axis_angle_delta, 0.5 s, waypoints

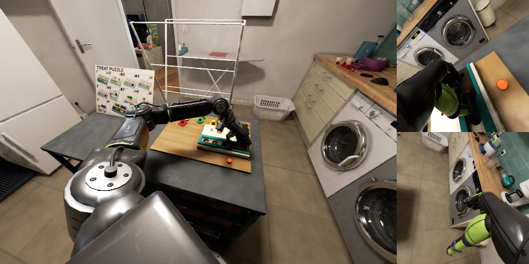R 385 -305 345, 0 0 -100, 100 0 0, 96, tips 15 -12 123, 21 106 124, 4 106 125, -13 107 122, -28 104 102. L 501 228 45, 1 0 -100, -53 85 0, 17, tips 17 -25 106, 17 -69 108, 7 -43 74, -10 -41 66, -22 -40 59. Base. Head 45 42. Camera 80 59 507, 53 53 -67, 71 -71 0

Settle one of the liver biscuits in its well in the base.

left position: 0.2 -0.5 2.1; rotation: -0.08 -0.98 0.21 0.1; gripper: 1.7; thumb: 0.0 0.1 0.0; index: 0.0 -0.1 0.0; middle: 0.0 0.0 -0.1; ring: 0.0 0.0 0.0; little: 0.1 0.1 0.1
base: 0.0 0.0 0.0
head: -0.1 0.0
